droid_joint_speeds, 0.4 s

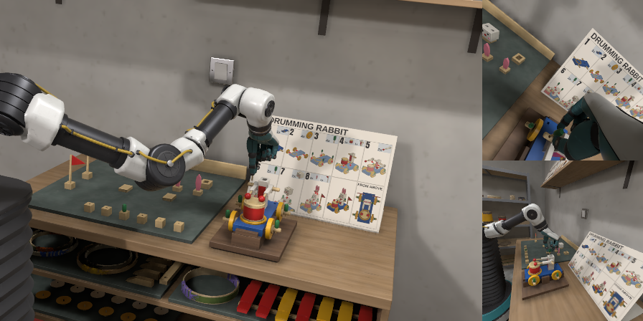R joints 48 44 70 42 -88 -13, 550 -551 182, -8 0 -100, 100 -2 -8, 2, tips 15 33 124, 16 57 126, 6 44 72, -10 40 64, -22 39 58. Torso joints 343. Base. Camera -859 -893 690, 92 25 -32, 29 -95 9

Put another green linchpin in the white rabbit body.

[-0.09, 0.02, 0.07, 0.01, 0.05, 0.03, 1.00, 0.000, 0.000, 0.000, 0.000, 0.000, 0.000, 0.000, 0.000, 0.000, 0.000, 0.000, 0.000, 0.000, 0.000, 0.000, 0.000, 0.000, 0.000, 0.000]
